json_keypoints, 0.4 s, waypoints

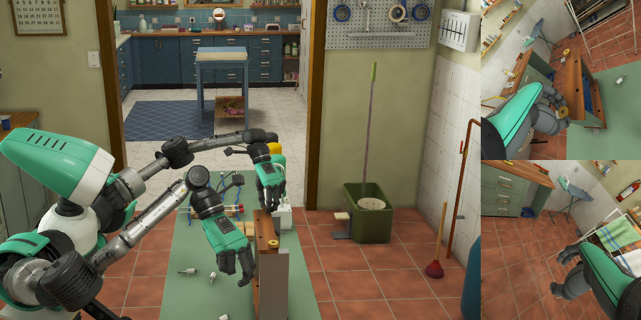R 604 -220 351, 0 0 -100, 81 -59 0, 44, tips 15 17 124, 24 76 125, 7 76 125, -10 40 66, -21 39 60. L 585 259 276, 0 -1 -100, -66 75 -1, 20, tips 17 -29 124, 24 -64 125, 6 -63 125, -10 -41 58, -21 -40 52. Base. Camera 837 -1123 984, -22 90 -37, 97 23 -1
{"right": {"points": [603.6, -219.9, 471.2, 577.8, -200.9, 351.2, 629.4, -238.5, 351.1], "thumb": [15.1, 17.2, 124.0], "index": [23.9, 75.8, 125.1], "middle": [6.6, 76.3, 125.0], "ring": [-9.7, 40.4, 66.4], "little": [-21.2, 38.9, 59.8]}, "left": {"points": [584.5, 259.2, 396.4, 571.6, 273.5, 276.3, 598.0, 243.5, 276.6], "thumb": [17.4, -28.5, 124.3], "index": [23.7, -64.0, 125.1], "middle": [6.1, -63.0, 125.4], "ring": [-9.8, -41.2, 57.6], "little": [-21.5, -40.4, 52.0]}, "base": [0.0, 0.0, 0.000]}

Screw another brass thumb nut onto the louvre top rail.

{"right": {"points": [603.1, -220.6, 471.5, 576.9, -201.4, 351.6, 629.1, -239.3, 351.5], "thumb": [14.3, 17.0, 124.0], "index": [23.9, 75.9, 125.0], "middle": [6.6, 76.2, 125.1], "ring": [-9.8, 40.8, 66.2], "little": [-21.0, 38.9, 59.9]}, "left": {"points": [583.9, 256.5, 396.5, 569.5, 272.9, 276.5, 598.5, 239.8, 276.6], "thumb": [17.3, -26.0, 124.6], "index": [23.6, -65.7, 125.2], "middle": [6.0, -64.5, 125.3], "ring": [-9.8, -41.3, 57.5], "little": [-21.1, -40.5, 51.5]}, "base": [0.1, 0.0, -0.001]}
